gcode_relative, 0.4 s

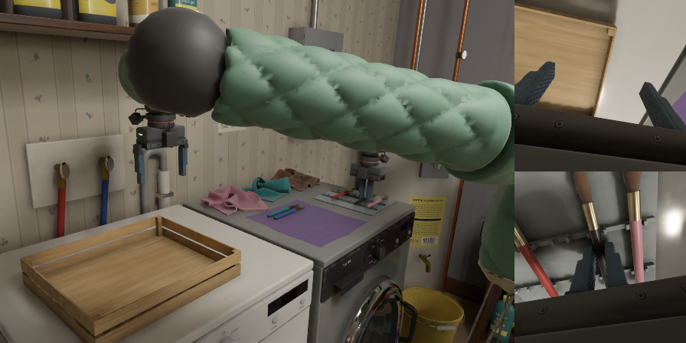R 605 -275 25, 0 0 -100, -100 -1 0, 14. L 819 414 187, 0 0 -100, 0 -100 0, 110. Base. Camera 35 944 449, 64 -72 -26, -74 -67 4

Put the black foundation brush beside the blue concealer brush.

T1 G91 G1 X0.0 Y0.0 Z0.0 A0.0 B0.0 C0.0 S9.1
